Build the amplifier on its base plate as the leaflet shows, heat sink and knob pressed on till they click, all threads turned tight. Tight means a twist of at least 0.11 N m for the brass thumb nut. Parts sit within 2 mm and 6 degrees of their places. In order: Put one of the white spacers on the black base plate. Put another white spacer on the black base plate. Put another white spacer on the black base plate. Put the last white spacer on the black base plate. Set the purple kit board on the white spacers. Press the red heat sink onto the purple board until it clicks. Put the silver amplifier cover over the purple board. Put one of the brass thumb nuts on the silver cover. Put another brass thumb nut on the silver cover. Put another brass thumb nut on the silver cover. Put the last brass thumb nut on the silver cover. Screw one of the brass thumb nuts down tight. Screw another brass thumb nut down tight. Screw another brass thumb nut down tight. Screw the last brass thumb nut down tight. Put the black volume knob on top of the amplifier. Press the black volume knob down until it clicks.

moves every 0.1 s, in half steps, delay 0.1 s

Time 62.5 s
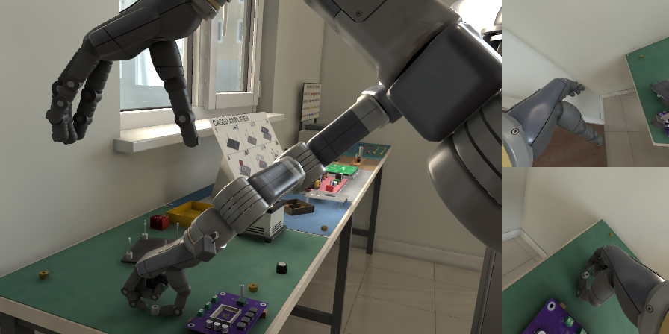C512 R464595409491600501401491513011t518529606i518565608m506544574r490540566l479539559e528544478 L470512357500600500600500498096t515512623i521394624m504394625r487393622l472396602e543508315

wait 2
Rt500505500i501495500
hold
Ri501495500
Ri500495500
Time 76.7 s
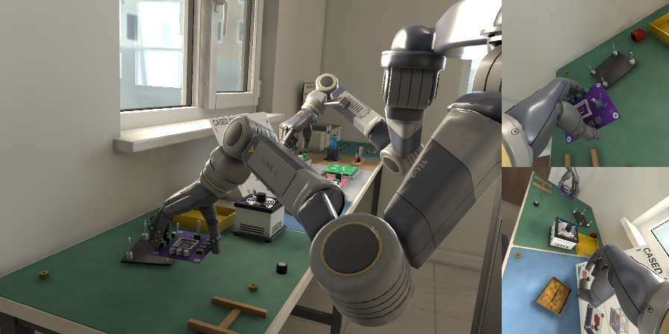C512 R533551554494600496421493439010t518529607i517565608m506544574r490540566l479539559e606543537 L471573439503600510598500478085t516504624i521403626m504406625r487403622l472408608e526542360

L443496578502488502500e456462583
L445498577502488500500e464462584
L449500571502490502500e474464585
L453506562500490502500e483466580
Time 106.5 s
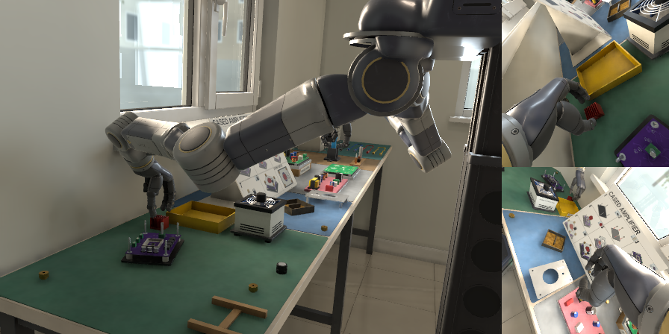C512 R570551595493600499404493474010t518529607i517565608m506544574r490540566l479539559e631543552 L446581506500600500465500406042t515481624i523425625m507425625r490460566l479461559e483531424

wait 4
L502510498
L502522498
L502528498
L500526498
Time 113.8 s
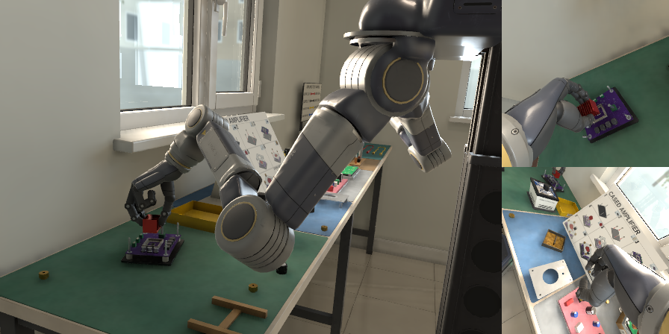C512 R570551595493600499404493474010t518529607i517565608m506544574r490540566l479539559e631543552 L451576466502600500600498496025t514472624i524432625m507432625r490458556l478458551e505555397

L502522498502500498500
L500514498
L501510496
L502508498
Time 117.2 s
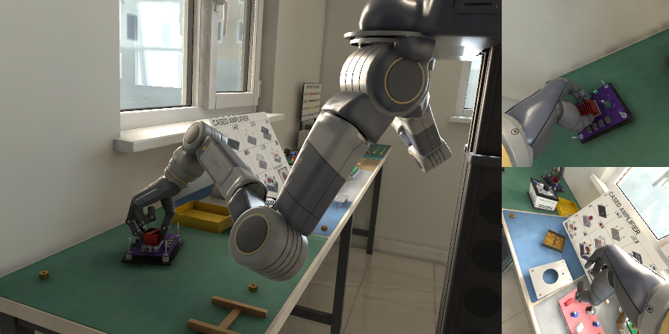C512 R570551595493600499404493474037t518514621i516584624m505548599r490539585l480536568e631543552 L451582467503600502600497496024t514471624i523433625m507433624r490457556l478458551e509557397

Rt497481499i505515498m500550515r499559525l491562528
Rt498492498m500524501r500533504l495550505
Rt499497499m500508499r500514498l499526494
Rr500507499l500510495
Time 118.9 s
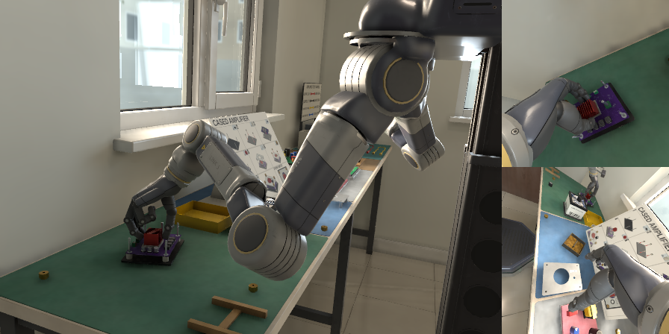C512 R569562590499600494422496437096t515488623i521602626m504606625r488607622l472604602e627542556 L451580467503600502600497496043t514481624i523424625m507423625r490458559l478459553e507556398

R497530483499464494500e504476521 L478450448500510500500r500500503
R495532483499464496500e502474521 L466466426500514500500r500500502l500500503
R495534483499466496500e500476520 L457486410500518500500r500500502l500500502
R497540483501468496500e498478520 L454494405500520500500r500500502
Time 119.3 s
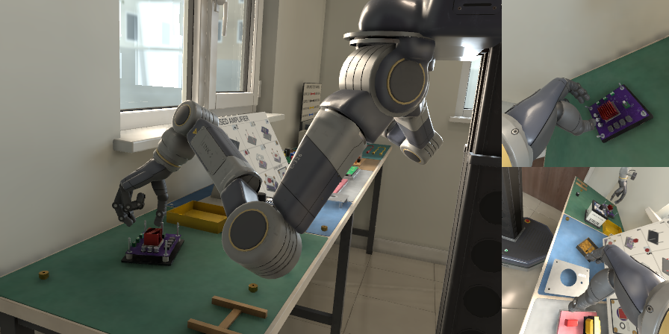C512 R568570587505600494442498418096t515488623i521602626m504606625r488607622l472604602e627537561 L445571454503600501599497487042t515482624i523425625m507425625r490459564l478460558e508554388

R497546485501470496500e498480518 L456496405500518500500l500500501
R498544489501480496500e499480514 L456498405500518500500r500501501
R499536494500490498500e502484509 L456500405500520500500
R500518498e503490505 L458498406500518500500r500501501l501501501
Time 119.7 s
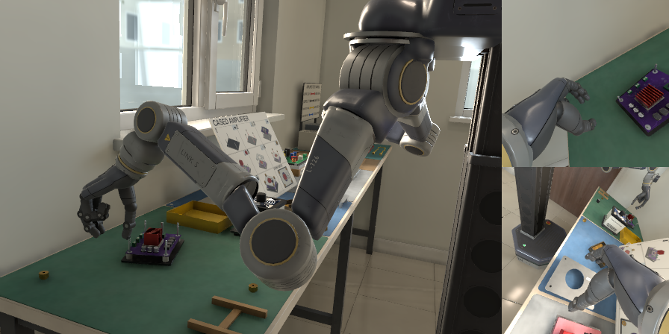C512 R567580584509599496458500409096t515488623i521602626m504606625r488607622l472604602e628533564 L435571433504600501596496473042t515482624i523425625m507425625r490459566l478460559e513551378

R502504498 L461498412502516500500
L467498430502514500500
L478498448500510500500
L489500473
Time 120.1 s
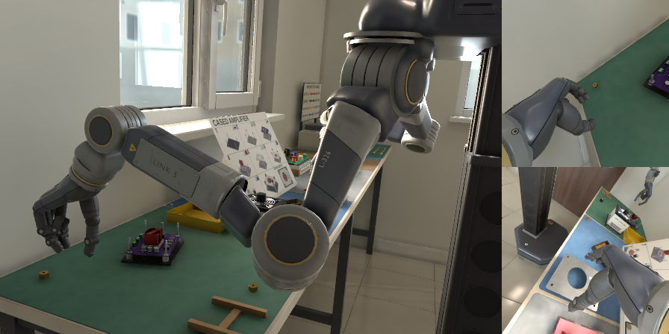C512 R567581584509599496459500409096t515488623i521602626m504606625r488607622l472604602e628532564 L427570416504600502592497462042t515482624i523425625m507425625r490460566l479461560e513548373

L498500491500502502500
hold
hold
hold
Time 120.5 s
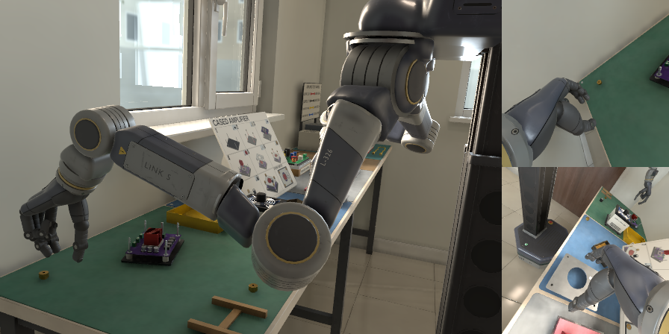C512 R567581584509599496459500409096t515488623i521602625m504606625r488607622l472604602e628532564 L426570413504600501592497460042t515482624i523425625m507425625r490460566l479461560e513548373

hold
L502500500
hold
L502500500
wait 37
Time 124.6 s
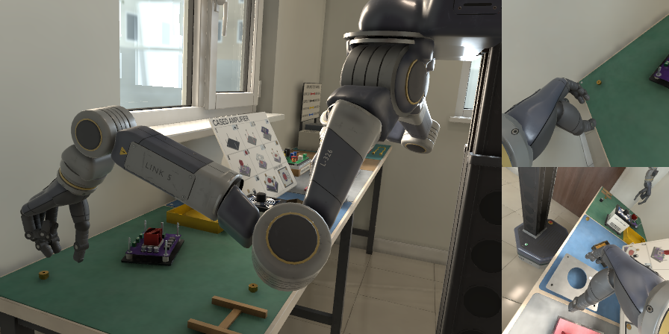C512 R567581584509599496459500409096t515488623i521603625m504606625r488607622l472604602e628532564 L426571414504600501592497460042t515482624i523425625m507425625r490460566l479461560e513548373

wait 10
R500512500e501492504
R502524500e505486505
R502526500e502494502
R502524498e498504498
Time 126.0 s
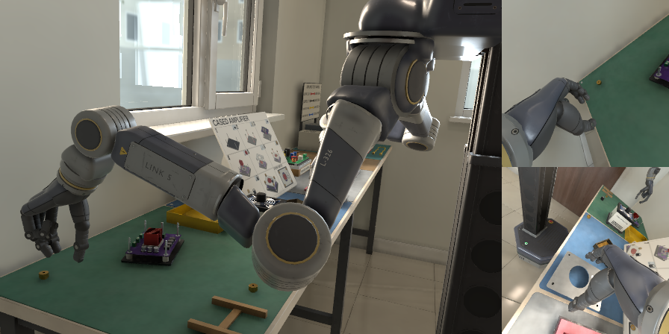C512 R568586584509599496459500409096t515488623i521604625m504606625r488607622l472604602e628531565 L426571414504600501592497460042t515482624i523425625m507425625r490460566l479461560e513548373

R500516498
hold
hold
hold
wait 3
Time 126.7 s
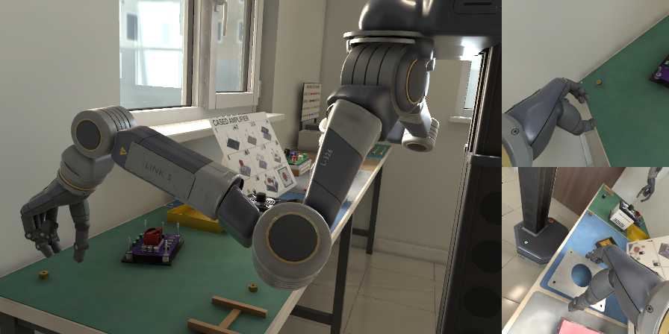C512 R567588584509599496459500409096t515488623i521604625m504606625r488607622l472604602e628531565 L426571414504600501592497460042t515482624i523425625m507425625r490460566l479461560e513548373

Rt500502501i500499500m500498500r500499500
Rt500510501i500496500m500494500r500495500l500497502
Rt500510501i500497500
Rt500502501i500504499m500494501r500496500
Rm500494500r500496500l501497502
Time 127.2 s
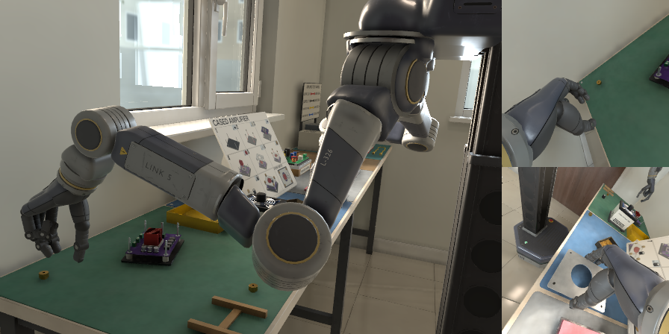C512 R567588584509599496459500409093t515492624i521600626m504600625r488601622l472602604e628531565 L426571414504600501592497460042t515482624i523425625m507425625r490460566l479461560e513548373

Rm500495500r500496500l501496502
Rt500506501i501500500m500501500r500496500
Rt500511502i500497501m500501500l500498501
Rt499514502i500495501m500499500r500499500
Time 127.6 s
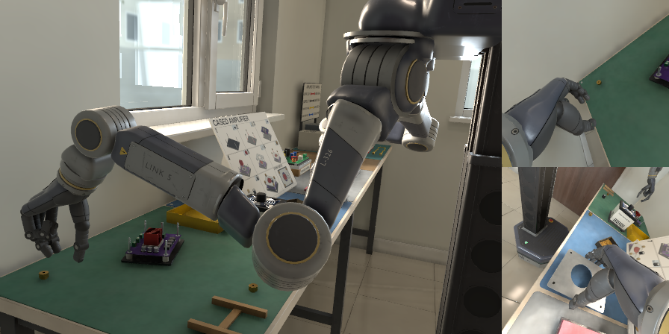C512 R567588584509599496459500409094t516492624i521603625m504599625r488598622l472598606e628531565 L426571414504600501592497460042t515482624i523425625m507425625r490460566l479461560e513548373

Rt499511502m500496500
Rm500495500r500497501
Ri500497501r500496501
Rt498509501
Rr500497500
R502486498
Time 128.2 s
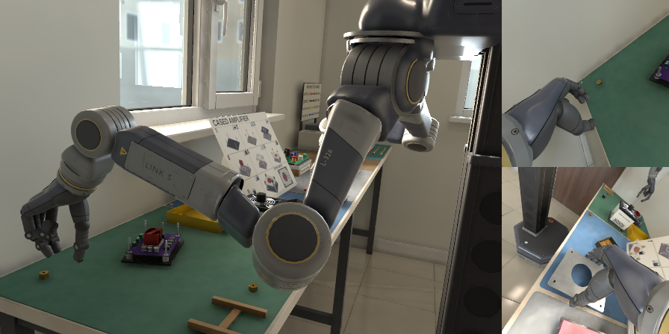C512 R567588584509599496459500409091t515494625i521601626m503599625r487599622l472597606e628531564 L426571414504600501592497460042t515482624i523425625m507425625r490460566l479461560e513548373

R500464498
R487444485500502502500
R469432463500504500500
R454434444500506500500e498490508
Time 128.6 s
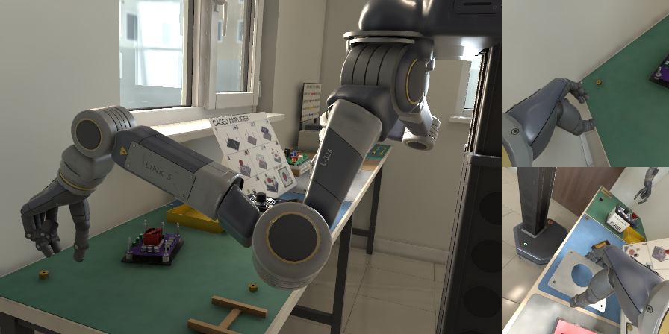C512 R565579582509600496458500409091t515494624i521601626m503599625r487599621l472597606e629530565 L426571414504600501592497460042t515482624i523425625m507425625r490460566l479461560e513548373

R442442433500508500500e492494511
R437452430500510500500e481502510
R433460427500510500500e475504513
R432466425500510502500e468504516
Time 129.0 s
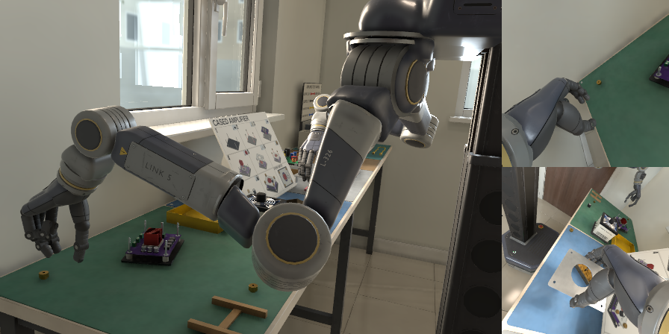C512 R552567567509599496453501412091t515494624i521601626m503599625r487599621l472597606e625529568 L426571414504600501592497460042t515482624i523425625m507425625r490460566l479461560e513548373

R432468423500510502500e461506519
R430470422500512500500m501496501r501496501e454504523
R430474424498514500500e448502524
R430478424498514502500e442502523
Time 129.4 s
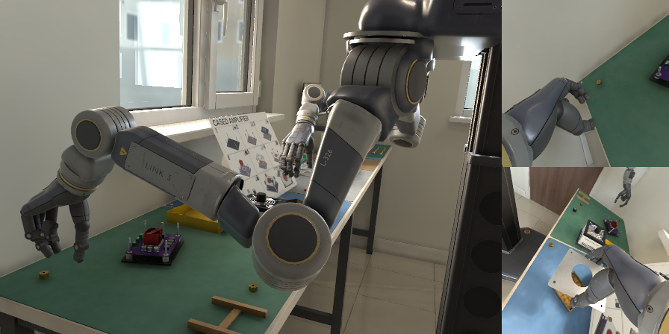C512 R536560550509599495445501416091t515494624i521601626m504599625r488599621l472597606e615529573 L426571414504600501592497460042t515482624i523425625m507425625r490460566l479461560e513548373

R430482424500516502500e436500522
R428484424500518502500e428496520
R428486424500518502500
R428492424500520502500
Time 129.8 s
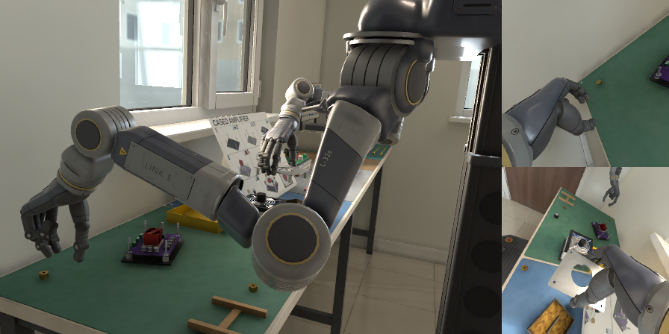C512 R520556532508599494436500424091t515494624i521601626m504599626r488599622l472597606e599529577 L426571414504600501592497460042t515482624i523425625m507425625r490460566l479461560e513548373

R426496425500522500500
R424498425500524500500e405490503
R423502427500526502500e405488495
R425506429500528502500e405494484
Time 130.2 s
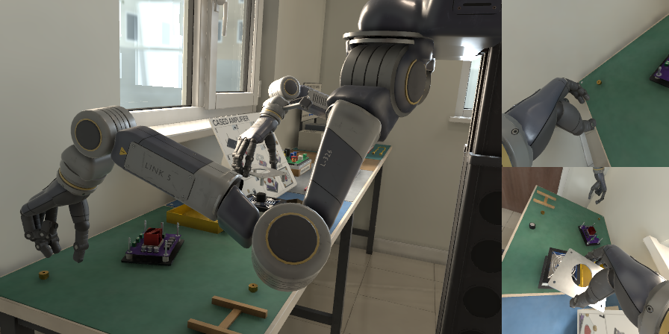C512 R503556515507599492424501436091t515494624i521601626m504599626r488599622l472597606e578527577 L426571414504600501592497460042t515482624i523425625m507425625r490460566l479461560e514548373

R423510429500530502500e403496476
R420514430502532502500e401496465
R422516433502534502500e405498456
R422518435500534502500e409500446
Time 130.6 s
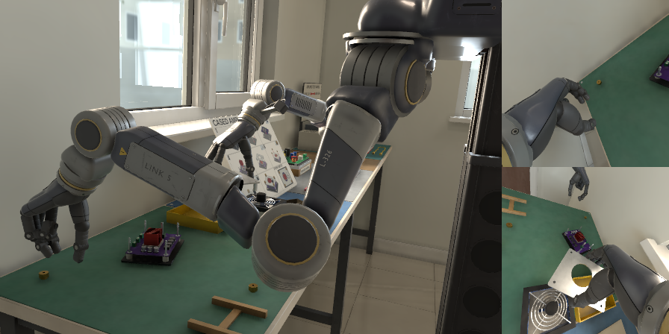C512 R486558498505599491411500455091t515494624i521601626m504599626r488599622l472597606e556526569 L426571413504600501592497460042t515482624i523425625m507425625r490460566l479461560e514548373

R419520436500536500500e411500437
R419522438502538500500e415498429
R418524440502538502500e422498423
R420526443502536502500e431498418
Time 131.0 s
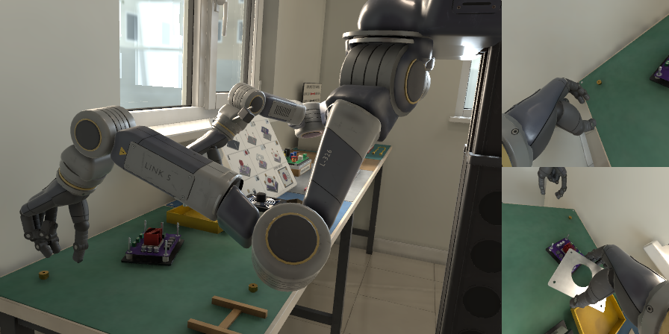C512 R470562485503599490403501477091t515494624i521601626m504599626r488599622l472597606e541525558 L426571413504600501592497460042t515482624i523425625m507425625r490460566l479461560e514548373

R423528447502534502500e440496416
R440528463502528502500e457498430
R463526480500520502500e475502452
R481518494
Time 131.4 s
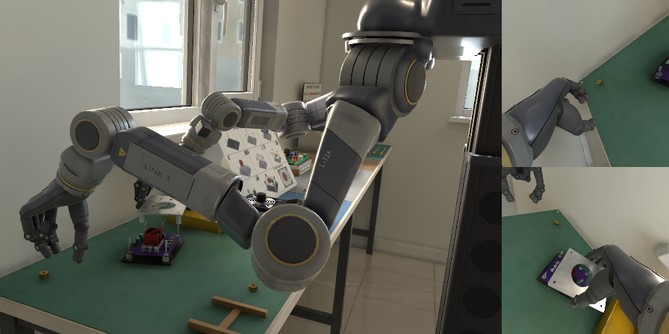C512 R453569471500599490400500502091t515494624i521601626m504599626r488599622l472597606e528525538 L426571413504600501592497460042t515482624i523425625m507425625r490460566l479461560e514548373

R494508501502504500500
hold
hold
hold
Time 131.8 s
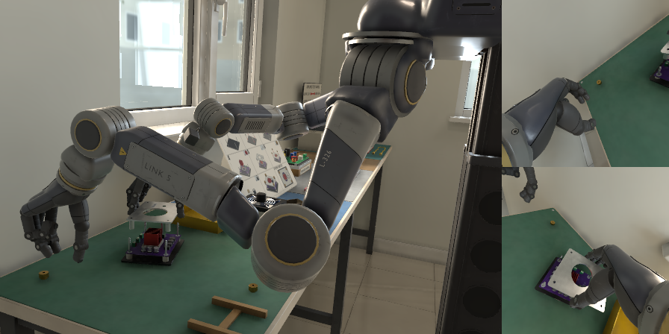C512 R451571471500600490400500506091t515494624i521601626m504599626r488599622l472597606e527525537 L426571413504600501592497460042t515482624i523425625m507425625r490460566l479461560e514548373

Rt500509502m500496500r500497501
R504498503
R505498505
hold
Ri500498501r500498500
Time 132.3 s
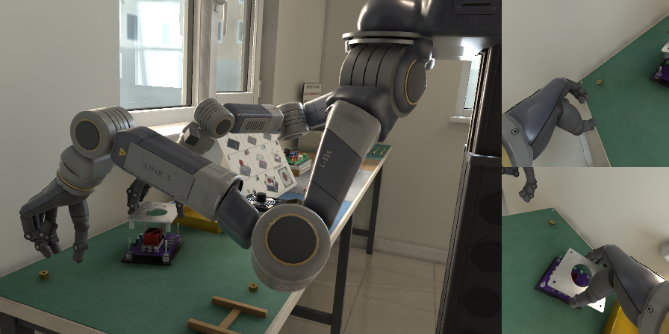C512 R451571471499600490400500506091t515494625i521601626m504599626r488599622l472597606e527525538 L426571413504600501592497460042t515482624i523425625m507425625r490460566l479461560e514548373

hold
hold
hold
hold
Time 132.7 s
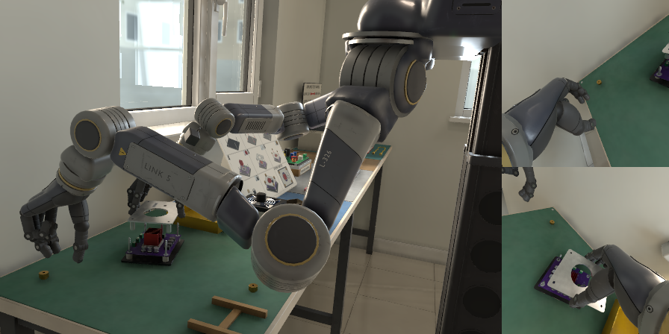C512 R451571471500600490400500506091t515494625i521601626m504599626r488599622l472597606e527525537 L426571413504600501592497460042t515482624i523425625m507425625r490460566l479461560e514548373

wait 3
R500502488494498501500
R499508475489498502500
R500512482493498503500
R502514492
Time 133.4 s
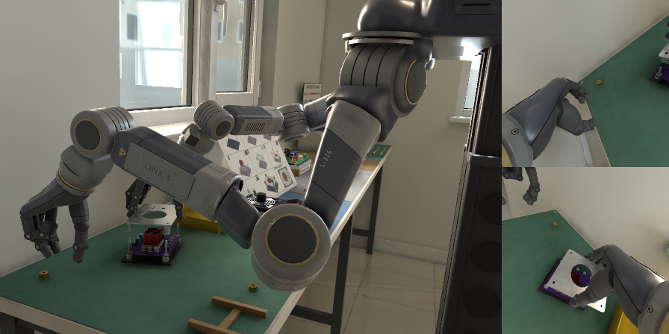C512 R451572468499599486400500504091t515494625i521601626m504599626r488599622l472597606e528527536 L426571413504600501592497460042t515482624i523425625m507425625r490460566l479461560e514548373

R502514498498500500500
R502512500
R502518500
R502526500
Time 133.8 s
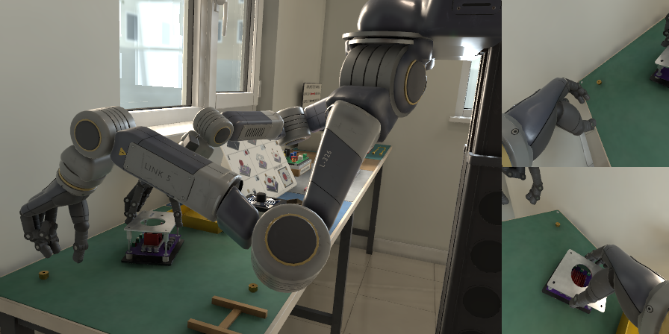C512 R451576467499599485400500504091t515494625i521601626m504599626r488599622l472597606e528529535 L426571413504600501592497460042t515482624i523425625m507425625r490460566l479461560e514548373

R502528500
R504526501
R504516501
hold
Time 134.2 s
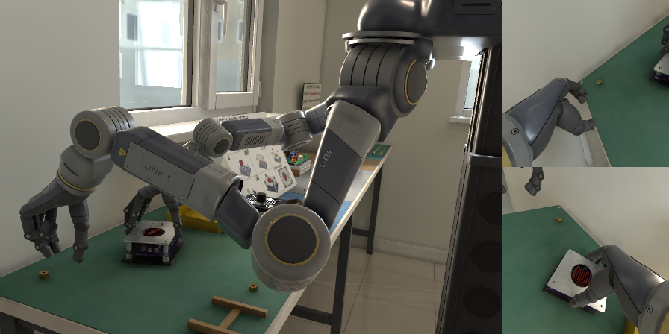C512 R451582467499599485400500504091t515494625i521601626m504599626r488599622l472597606e530531535 L426571413504600501592497460042t515482624i523425625m507425625r490460566l479461560e514548373

hold
Li500499500
Lt500503501i500495501m499504499
Lt500512502i498485502m498519487
Lt500522500i495476500m499526471
Rt498509501i500499500r500497500 Lt500525498i494476497m501524457
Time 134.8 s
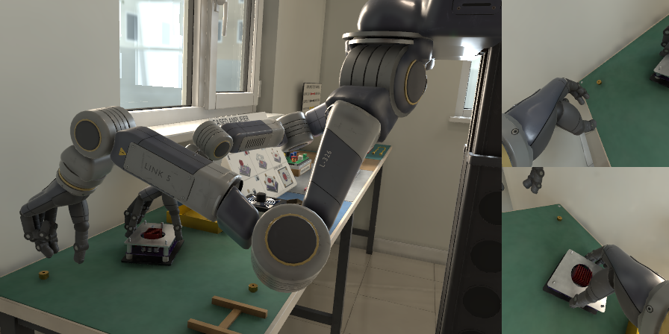C512 R451582467499599485400500504091t515494625i521601626m504599626r488599622l472597606e530531535 L426571413504600501592497460049t515490626i522414627m505439616r490460566l479461560e514548373

Lt500518497i494485496m501512469
Lm501504485
Lm500501494
Lm500499495
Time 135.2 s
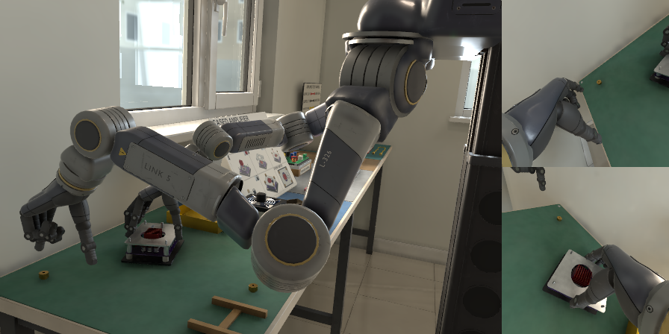C512 R451582467499599485400500504091t515493624i521600626m504598626r487598622l472597606e530531535 L426571413504600501592497460071t514512623i515394623m506457579r490460566l479461560e514548373

hold
hold
hold
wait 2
Le495490493
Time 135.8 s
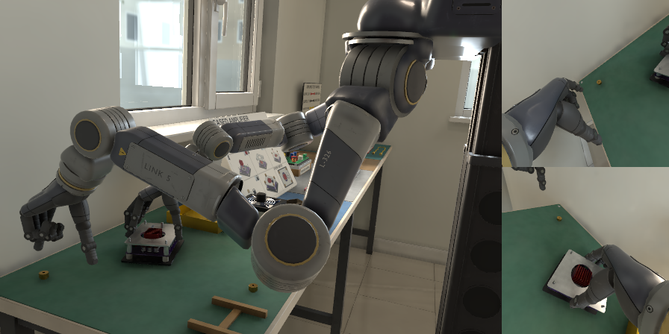C512 R451582467499599485400500504091t515493624i521600626m504598626r487598622l472597606e530531535 L426571413504600501592497460072t514512623i515394623m506456574r490460566l479461560e514548373

Le494478478
Le494468468
Le493464466
Rt500510502r501497501 Le492460468
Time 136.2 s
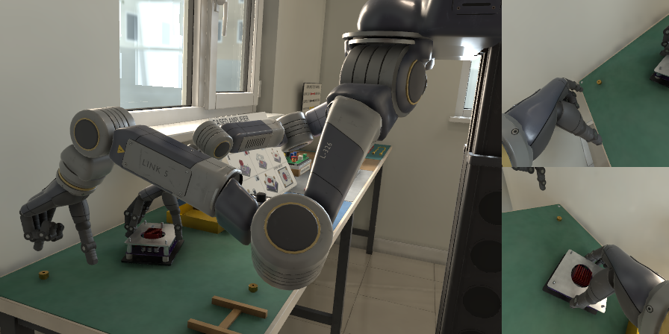C512 R451582467499599485400500504091t515493624i521600626m504598626r487598622l472597606e530532535 L426571413504600501592497460072t515512623i515394623m506456574r490460566l479461560e513542366

Le493468476
hold
L504498501500500500500
hold
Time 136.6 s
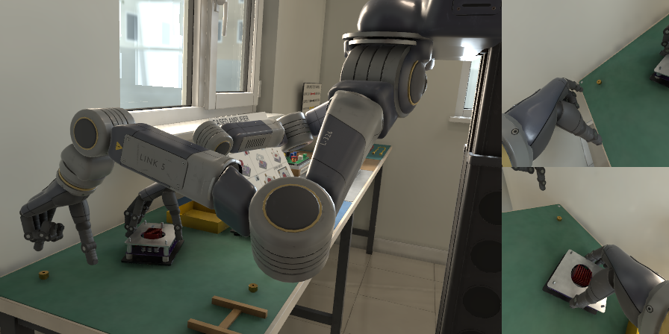C512 R451582467499599485400500504091t515493624i521600626m504598626r488598622l472597606e530532535 L426571413504600501592497460072t515512623i515394623m506456574r490460566l479461560e513538363

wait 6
Rt500505501m500498500r500499500 L499498506t501492501i500515502
Rt501500500m500499500r500500501 L494500509t501489502i500519498
Rt500498500i500502500m500502500r500502500l500501499 L492504511500500502500t500487501i500516495
R502496500t500498500m500503500r500503500l500503499 L491506512501500504500t500489496i501513483
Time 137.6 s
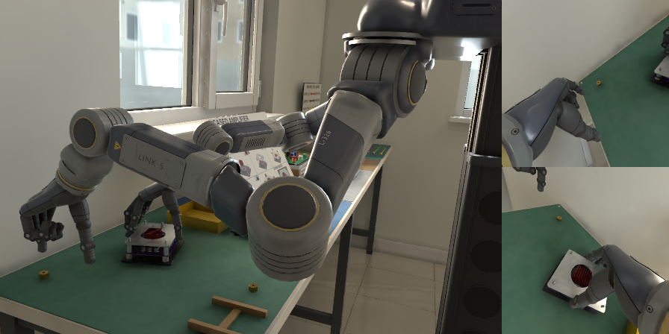C512 R451582467499599485400500504092t515492624i521600626m504599626r488599622l472597606e530532535 L425571414504600501592497460055t515503625i515412623m506456574r490460566l479461560e511538364

R504478501t500497499m500504500r500504500l500504498e493484503 L488508518501498504500t500490492i501511486
R505458503t500497499m500505500r500505500l500504498e492478509 L484510519501498504500t500488484i501510491
R518444520i500502499m500505500r500504500l500504498e503482527 L481512523501500504500t500490486i501510498
R535438538500502500500i500503499r500503499e513486544 L479514524501500506500t501489490i501505499
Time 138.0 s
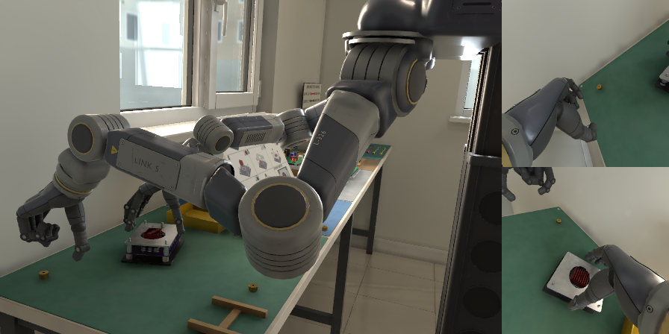C512 R452576468499599485400500504096t515489623i521602625m504604626r488605622l472602604e529528538 L421574418501600502592500461031t516487613i516426608m506456574r490460566l479461560e509539367

R552446556500504500500i500503499l500502499e529494559 L478514526t501490496i500505500
R566460567500504500500e544504566 L478514528501500504500t501495500
R571470574500504500500i500501500e554508566 L476514528501500506500t500498499i501508498m500500499r500500498l500500499
R570476576500506500500i500501500e560510564 L478516526501498506500t500502500i500501500m500501500r499500500l500499500
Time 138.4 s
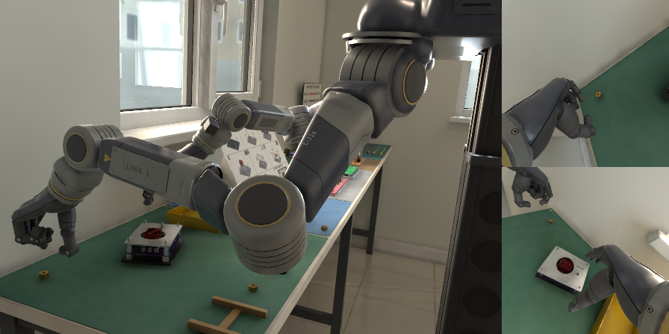C512 R461566479498599485400499507096t515488623i521605624m504606626r488607621l472604602e535528549 L416577423498600502592503461018t517477607i517432608m506456574r490460566l479461560e506539370

R570480576500506498500e565510560 L478516526501498506500t501497499m500500501r499500500
R570482578500506498500e570508555 L479516524501500506500t501493498i501504498m500500499r500500499l500500499
R570484578500508498500e577508551 L481518523501500506500t500498500i500499500m500500501r501500500l500501500
R570486578500510498500e582508546 L484520519501498504500t500500501m500500501
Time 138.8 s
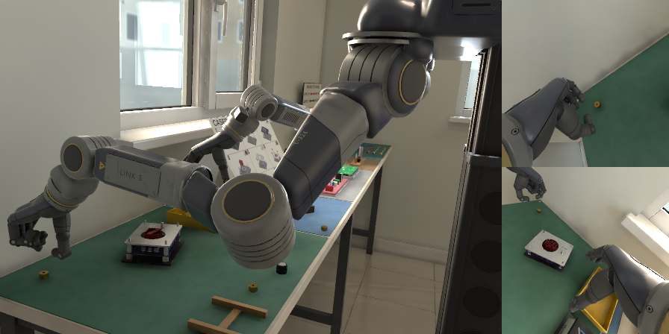C512 R478561498497599485401499512096t515488623i521606624m504606626r488607621l472604602e554531565 L410582429494600503592507461012t517473605i518436607m506457573r490460565l479461559e502540375

R569486580500510500500e589506543 L489522514t500501501m500500501r500500501l500500501
R567486581500510500500e594504538 L494520509502500502500
R565488581500510498500e596502530 L497518505
R565488581500510498500e600500521 L499516504500500502500
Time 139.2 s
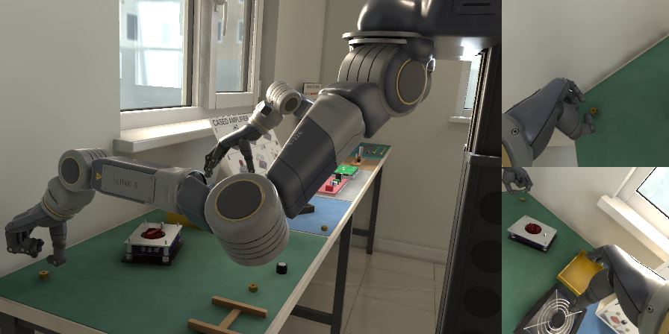C512 R491558514495599485402498519096t515488623i521606624m504606626r488607621l472604602e570532572 L407586432492600504592509462014t517474606i517433608m506457575r490460566l478461560e501541378

R563490582500510498500e605502514 L502512500
R562492584500510500500e607498504 L502506498
R562494584500508500500
R560494584500506498500
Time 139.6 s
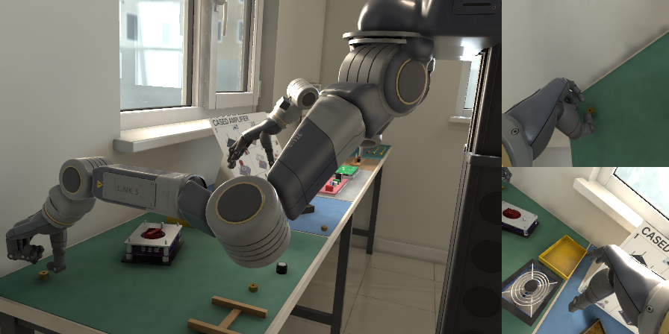C512 R506556535494599485404499528096t515488623i521606624m504606626r488607621l472604602e600532575 L407589432491600503592509462014t517474606i517433608m506457574r490460566l478461560e501542378

R558496584 L502498500
R560500586e596490471
R560504586500498500500e588488467
R560506584500496500500e575490464
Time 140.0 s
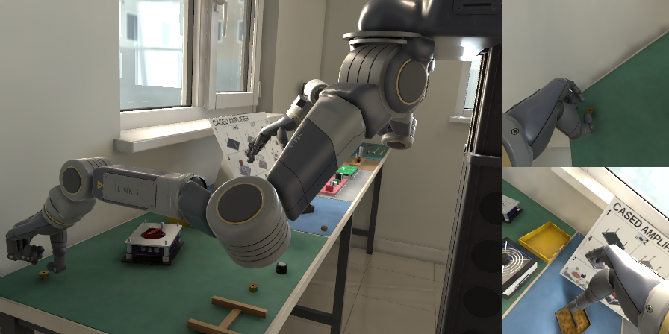C512 R519555554495599485404499529096t515488623i521606624m504606626r488607621l472604602e622530569 L407589433491600503592509462014t517474606i517433608m506457574r490460566l478461560e501542379

R560508584500492500500
R560510584502490500500
R558512584502488500500
R559514582500486498500
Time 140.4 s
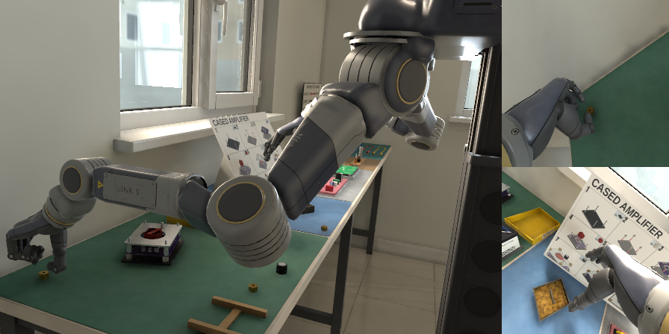C512 R532558573495599485403499523096t515488623i521606624m504606626r488607621l472604602e634530561 L407589433491600503592509462014t517474606i517433608m506457574r490460566l478461560e501542379

R559518582500486498500e516492491
R559522582502484500500e509492498
R557528579502484500500
R551532570500484500500
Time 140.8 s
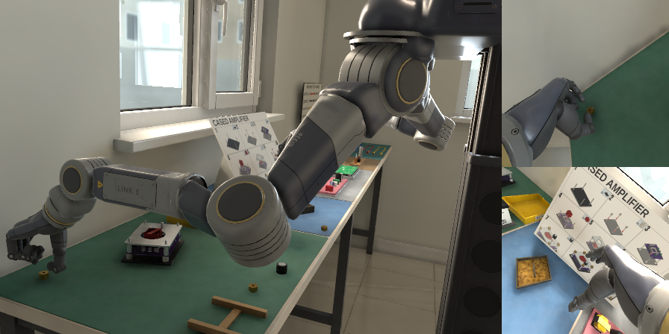C512 R545562592497599485401499512096t515488623i521606624m504606626r488607621l472604602e636529560 L407589433491600503592509462014t517474606i517433608m506457574r490460566l478461560e501542379

R537536548500488498500
R523534529502492498500
R512520513
hold
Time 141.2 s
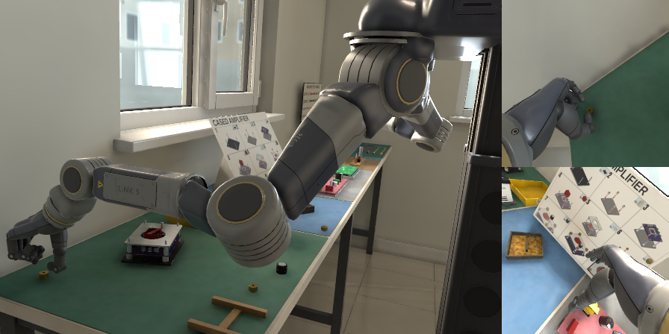C512 R551570602499599484400499504096t515488623i521606624m504606626r488607621l472604602e634531560 L407589433491600503592509462014t517474606i517433608m506457574r490460566l478461560e501542379

hold
hold
hold
hold
